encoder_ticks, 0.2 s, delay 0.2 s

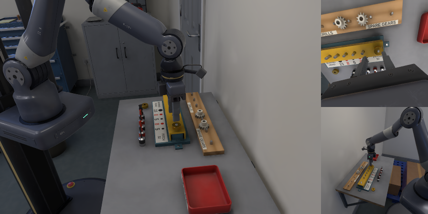R joints -13 43 78 0 59 155, 544 114 99, -1 0 -100, 62 -79 -1, 44. Torso joints 531. Base. Camera 815 -479 502, -41 76 -50, 90 44 -7
1898,2539,2935,2050,2725,3811,44,531,0,0,2048

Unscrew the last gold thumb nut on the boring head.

1912,2589,2928,2050,2678,3910,44,531,0,0,2048
